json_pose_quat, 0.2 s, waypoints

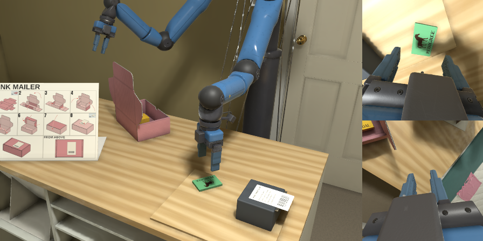R 667 -252 318, 41 15 -90, 91 -8 41, 30. L 565 510 108, 0 0 -100, -12 -99 0, 84. Base. Camera 1146 1326 737, -45 -78 -44, -87 50 0
{"right": {"position": [0.667, -0.252, 0.318], "rotation": [0.091, 0.704, 0.673, 0.206], "gripper": 0.030}, "left": {"position": [0.565, 0.510, 0.108], "rotation": [0.000, -0.998, 0.060, -0.002], "gripper": 0.084}, "base": [0.000, 0.000, 0.000]}

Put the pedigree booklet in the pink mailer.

{"right": {"position": [0.667, -0.251, 0.318]}, "left": {"position": [0.566, 0.510, 0.090]}}
